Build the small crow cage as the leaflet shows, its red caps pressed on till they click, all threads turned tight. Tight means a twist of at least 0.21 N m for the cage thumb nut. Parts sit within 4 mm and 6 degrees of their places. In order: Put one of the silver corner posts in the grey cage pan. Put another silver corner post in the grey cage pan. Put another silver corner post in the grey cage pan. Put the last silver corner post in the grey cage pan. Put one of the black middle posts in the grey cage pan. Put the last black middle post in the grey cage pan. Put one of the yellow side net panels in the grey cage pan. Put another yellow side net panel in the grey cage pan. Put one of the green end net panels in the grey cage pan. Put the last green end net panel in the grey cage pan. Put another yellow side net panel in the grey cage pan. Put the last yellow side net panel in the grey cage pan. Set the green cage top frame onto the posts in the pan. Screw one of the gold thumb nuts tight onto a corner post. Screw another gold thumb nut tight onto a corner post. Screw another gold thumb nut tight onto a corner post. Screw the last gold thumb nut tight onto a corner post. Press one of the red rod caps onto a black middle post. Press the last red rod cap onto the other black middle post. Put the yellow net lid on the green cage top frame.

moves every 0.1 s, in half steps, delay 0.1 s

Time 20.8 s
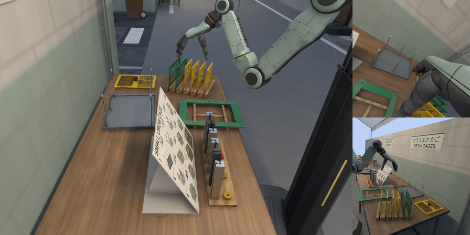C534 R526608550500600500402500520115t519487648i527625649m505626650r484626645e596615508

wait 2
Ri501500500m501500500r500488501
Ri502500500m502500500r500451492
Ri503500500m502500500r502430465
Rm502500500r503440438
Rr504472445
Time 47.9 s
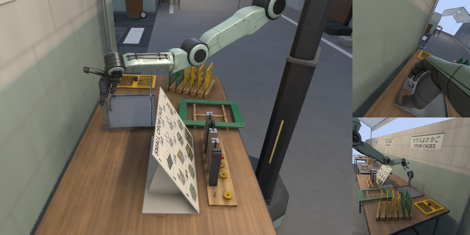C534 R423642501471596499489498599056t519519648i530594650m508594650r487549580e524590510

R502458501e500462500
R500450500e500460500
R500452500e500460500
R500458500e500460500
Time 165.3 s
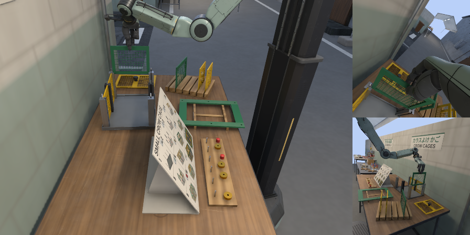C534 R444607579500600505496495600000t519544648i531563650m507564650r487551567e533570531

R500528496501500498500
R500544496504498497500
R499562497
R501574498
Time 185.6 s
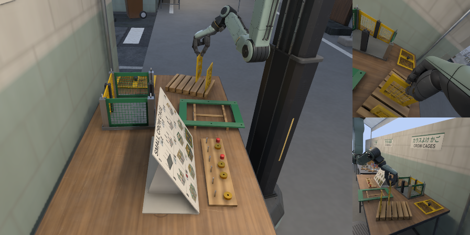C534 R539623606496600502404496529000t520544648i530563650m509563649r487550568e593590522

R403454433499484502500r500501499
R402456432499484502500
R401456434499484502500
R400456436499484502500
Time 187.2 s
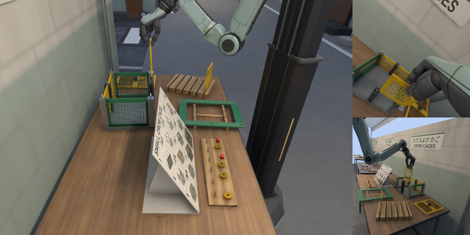C534 R473596562496600500400496492000t520544648i530563650m509563649r487551567e568586535

hold
hold
R500498500
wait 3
R496506498
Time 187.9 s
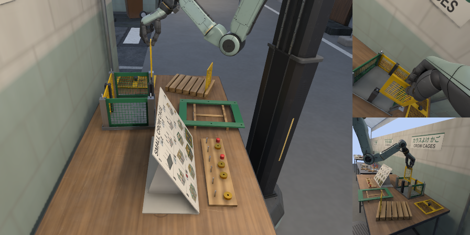C534 R473597562495600499400495492000t520544648i530563650m509563649r487551567e569587534

R492514498
R494520499
R498522499
R500522500
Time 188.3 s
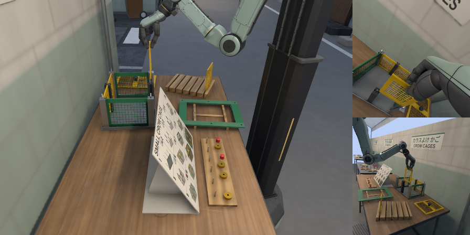C534 R472600562495600499400495492000t520544648i530563650m509563649r487551567e569587534

R502524501
R502526501
R501524498
R500514500
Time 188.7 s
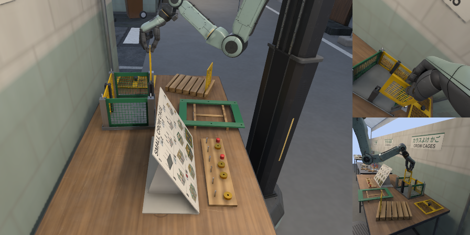C534 R472606562495600499400495492000t520544648i530563650m508563649r487551567e572587533

R500504500
hold
hold
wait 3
R500504500
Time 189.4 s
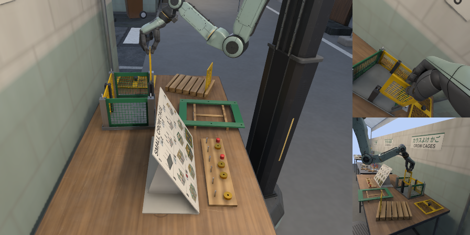C534 R472607562495600500400495492000t520544648i530563650m508563649r487551567e572588532

R502512501499502502500
R502528501
R502544501
R502562501
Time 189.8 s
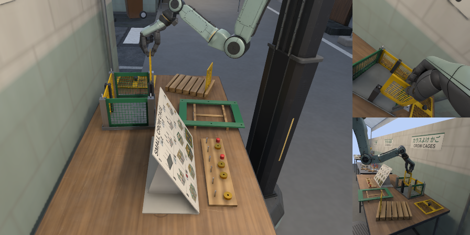C534 R472611562495600499400494493000t520544648i530563650m509563649r487551567e574588531

R502572501
R501578498
R501578498t502523491i498488495
R500576500
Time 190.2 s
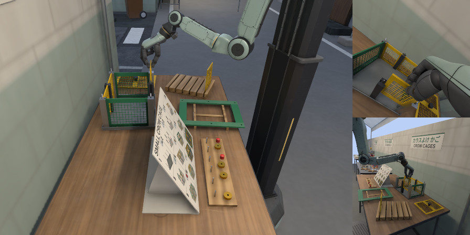C534 R472628562495600499400495493000t520544648i530563650m509563649r487551567e578589529

R500570500
R500556500
R501540498
R501524498
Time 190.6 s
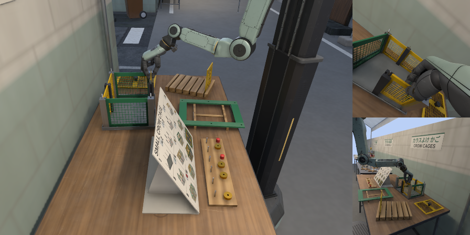C534 R472642562495600499400495493000t520544648i531563650m509564649r487551567e580589528

R500512500
R500506500
hold
hold
R500498500t501512496i498494498m499494497
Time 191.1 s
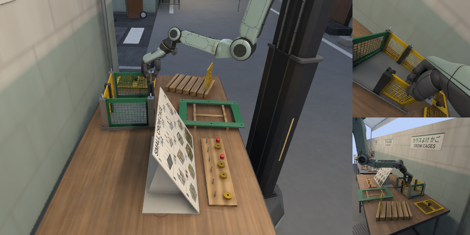C534 R472644562494600499400494493000t520544648i531563650m508564649r487551567e580589528

Rt501500500i500499500m500499500
R500498500t500499500i500501500m500501500
hold
Rt500500499i500501500m500501500
R500498500i500501500m500501500
R500490500t500496500i500506500m500505500r500500501
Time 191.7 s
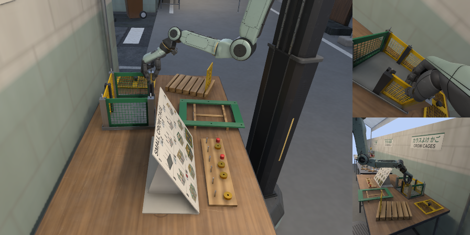C534 R472644562494600499400494493005t520541648i532565650m509565650r487551567e580589528

R500476500t500491501i500512500m500511500r500498506
R504458502t500489501i500514500m500513500
R512444508t500490500i499511500m500511500r500499506
R532448517500504500500t500495500r500499507
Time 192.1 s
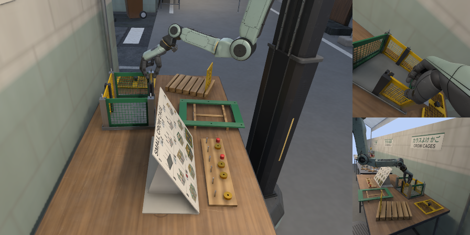C534 R472639562494600499400494493023t520534649i532576650m509575650r487549572e580589528

R555460529500508500500t500499500r500499506
R581480544501512498500t500501500
R601494553501514498500
R610502558498516499500r500500501
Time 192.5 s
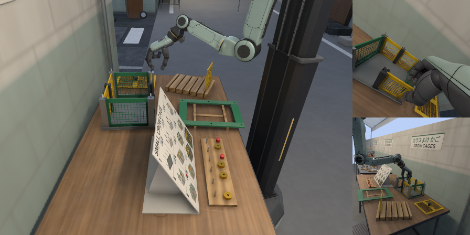C534 R484630568494600500400494498033t520530649i531581650m509581650r487548579e587590525

R613506561499516497500
R613508561501514498500
R611506560501514498500
R609506559502516496500
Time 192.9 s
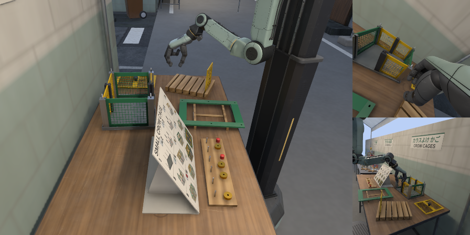C534 R508630581493600500401493510032t520530648i531581650m509581650r487548580e596590518

R609506559502516496500
R609506559500516496500
R607506559500514496500
R604508557502514496500
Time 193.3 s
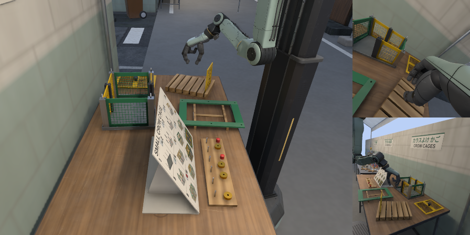C534 R532631594494600501403494522032t520530648i531581650m509581650r487548580e596590513

R600510555501514498500
R585514545499512497500
R561518534500510496500
R535518519
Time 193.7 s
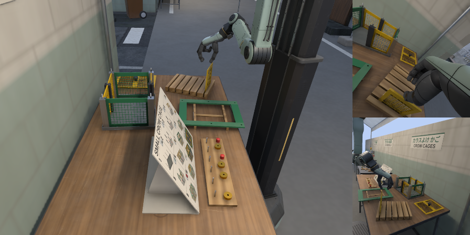C534 R553633606494600501405494531032t520530648i531581650m509581650r487548580e593590516

R514514509
R504508502
hold
R500502500500500500500
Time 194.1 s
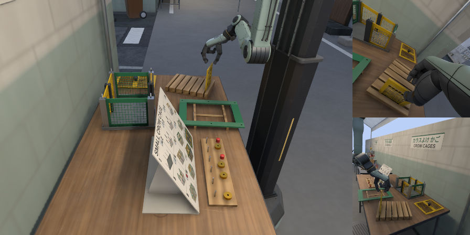C534 R558636608495600502406495533032t520530648i531581650m509581650r487548580e593590517

hold
R500500500
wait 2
R500506500t500502500i500497500m500497500
R500514500t500505500i500494500m500495500
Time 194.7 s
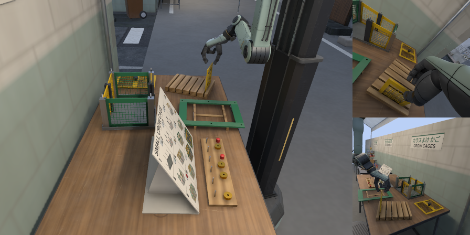C534 R558636608495600502406495533032t520530648i531581650m509581650r487548580e593590517

R500522500m500495500
R500526500t500504500i500494500m500495500
R501526498t500504500i500494500m500495500
R501522498i500494500m500495500
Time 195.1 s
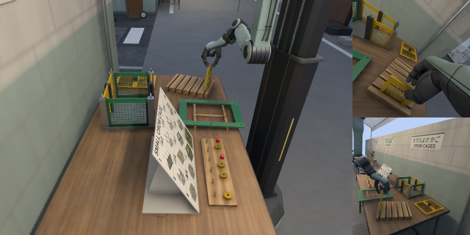C534 R558641608495600501406495533020t520535648i531574650m509575650r487548580e593590517

R500512500t500504500i500494500m500495500
Rt500504500i500494500m500495500
Rt499504500i500494500m500495500
R500500500t499504500i500494499m500495500
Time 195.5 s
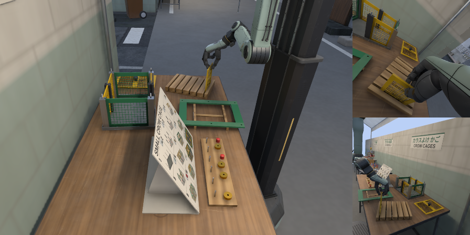C534 R558644608495600502406495533009t520540649i531567651m509568650r487548580e593590516

Rt500504500m500494500
Rt500503499m499498499
Rt501513496i498493498m499495497r500500497
Rt502522492i497489496m499492495r500500496
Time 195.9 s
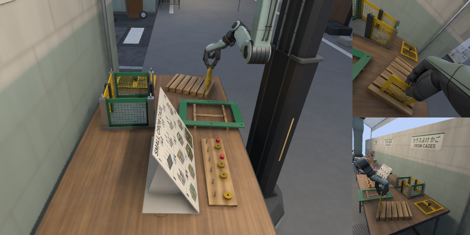C534 R558644608495600502406495533003t519542649i531564650m508564650r487548580e593590516

Rt503524490i497487494m499490494
Rt503524490i497486494m499489494r500500496
Rt503524491
R500496500r500500497
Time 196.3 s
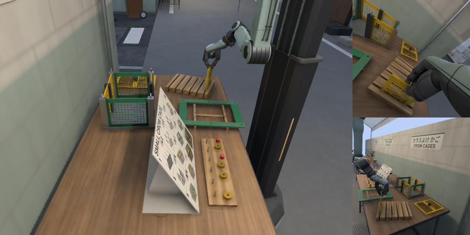C534 R558644608495600502406495533000t519544648i531563650m508564649r487548574e593590516

R500482500m499490495r500501497
R498462499
R495442496r500501497
R490430488
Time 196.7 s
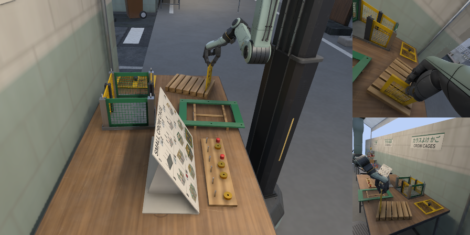C534 R558638608495600502406495533000t519544648i531563650m508564649r487549571e593590516

R475434474500496500500r500501497
R457442457500492500500
R437452436500490500500
R425462421497490501500r500501499
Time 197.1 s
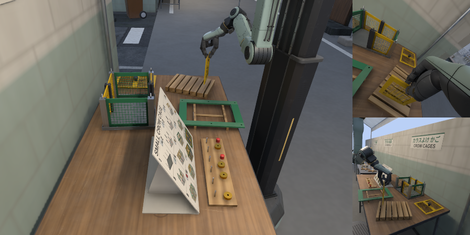C534 R550624601496600502405495530000t519544648i531562650m508564649r487550568e594590514

R422468418499488502500
R423470420499488502500
R426470424499488502500
R428472429499490502500
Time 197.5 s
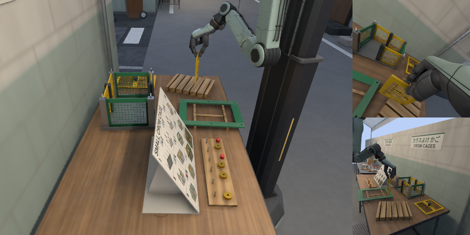C534 R533616583496600502402496522000t519544648i531562650m508564649r487551567e599589507

R430474428497490501500
R430472428496488503500
R428472428498488504500
R428472428499490502500
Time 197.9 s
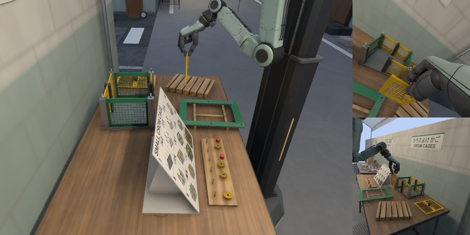C534 R518610567496600501401496513000t519544648i531562650m508564649r487551567e603589509

R428472429499490502500
R428472429499490502500
R425472426499488502500
R420468421499488502500
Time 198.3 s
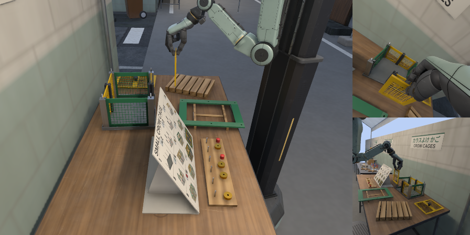C534 R502604551496600502400496506000t519544648i531562650m508564649r487551567e601590516

R418468418497488501500
R418468418497488501500
R422472422499488502500
R436482436499490502500
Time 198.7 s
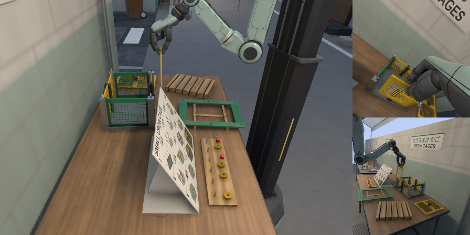C534 R485597533496600501400496497000t519544648i531562650m508564649r487551567e588590522

R454494453497492501500
R472502471
R487506489
R498506499
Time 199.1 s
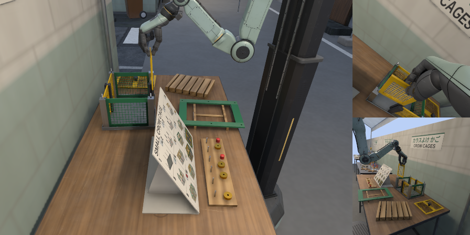C534 R476596524496600500400496492000t519544648i531562650m508564649r487551567e578589523

Rt504524491i496486494
R500502500
hold
hold
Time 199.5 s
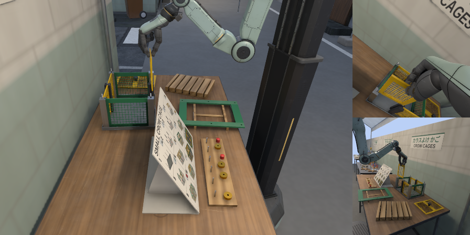C534 R476597524496600500400496492000t519544648i532562650m508564649r487551567e578589523

hold
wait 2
R495506502499504502500
R492512503499508502500
R495518502500508500500
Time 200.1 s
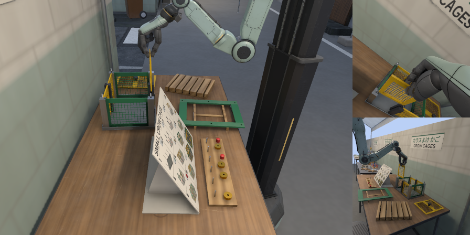C534 R475598524495600500400495494000t519544648i532562650m508564649r487551567e579589523

R497522501
R500524500
R503524499
R503524499
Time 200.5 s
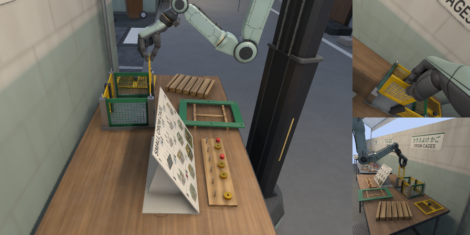C534 R474603525495600500400495497000t519544648i532562650m508564649r487551567e581590522

R500522500
R500514500
hold
hold
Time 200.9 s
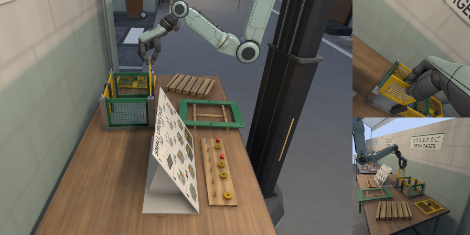C534 R475607525495600500400495497000t519544648i532562650m508564649r487551567e583590522

hold
R500500500
Ri495485494
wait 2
R500504500
R500512500
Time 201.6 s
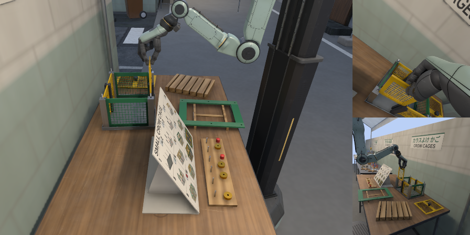C534 R475607525495600500400495497000t519544648i529562650m508564649r487551567e583590522

R502528501
R502544501
R500560500
R500572500
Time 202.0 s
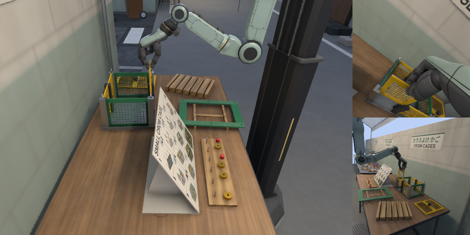C534 R475613525495600500400495497000t519544648i529562650m508564649r487551567e586590522

R502578501
R500578500502500501500
R500576500
R500570500
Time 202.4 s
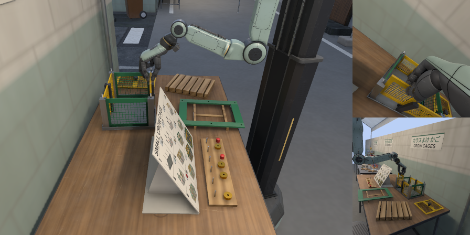C534 R475629525496600500400496497000t519544648i529562650m508564649r487551567e591590521

R500558500
R502542501
R502526501
R500514500
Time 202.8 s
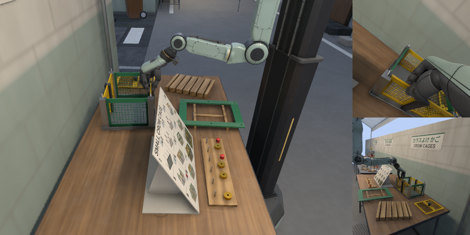C534 R475642525495600500400495497000t519544648i529562650m508564649r487551567e593590521

Rm499490496
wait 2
Rt502513496i499493497m499495497
R500498500t500501500i500501500m500500499
Rt500499500m500501500
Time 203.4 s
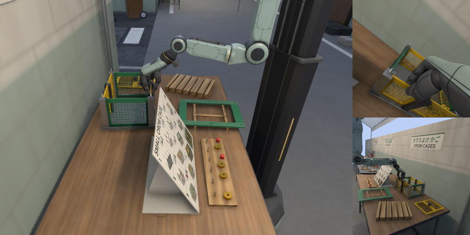C534 R475644525495600500400495497001t519543648i529563650m508564650r487551567e593590521

Rm500501500
Ri499500500
R500496500t500500499i500501500m500501500
R500488500t500496499i500506500m500505499r500500501
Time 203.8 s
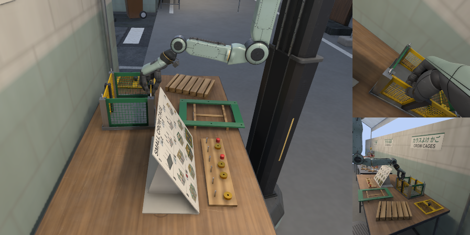C534 R475644525495600500400495497005t519541648i529564651m508566650r487551567e593590521

R499476502t501491500i500513500m500510500r500498506
R500458504t501489500i501515500m500512500
R502442514500504500500t501489501i501513500m500512501r500499506
R506446538500510500500t500489500i501511499m500511500r500499507
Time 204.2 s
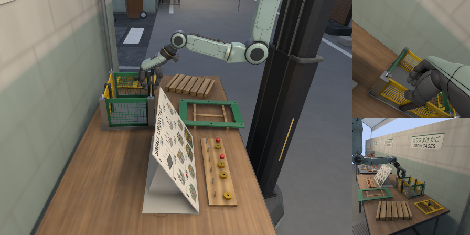C534 R475637525495600500400495497026t519532648i529578650m508577650r487549573e593590521

R509458564498516499500t500489501i501510500m500511500
R511476583498520499500t500492500i501508500m500509500r500499504
R512490590501522498500t500496500
R509500573503518499500t500499500r500500501
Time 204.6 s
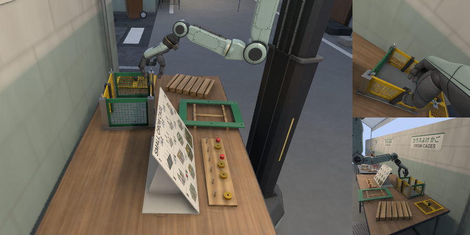C534 R477629540495600500401495510050t519520649i531589650m508590650r487548579e592590521

R506500547502512501500t500501500
R502500523
hold
hold
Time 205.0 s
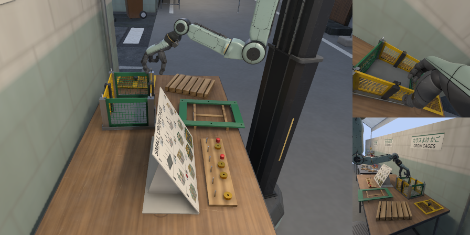C534 R478629549495600500402495518051t519521649i531590650m508591650r487548580e591590521

hold
B498500501
B492500506
B483500512
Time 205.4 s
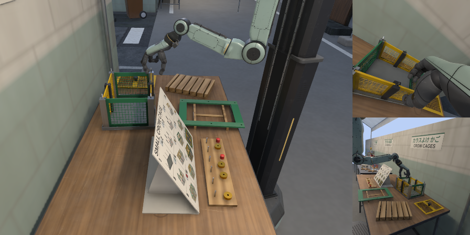C534 R478629549495600501402495517051t519521649i531590650m508591650r487548580e592590522

B473500518
B465499523
B458499529
R503498499 B452499532
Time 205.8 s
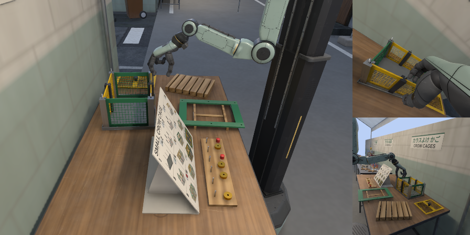C534 R489629544495600501401495510051t519521649i531590650m508591650r487548580e602590524

B447499536
B444498540
B441498543
B440498543
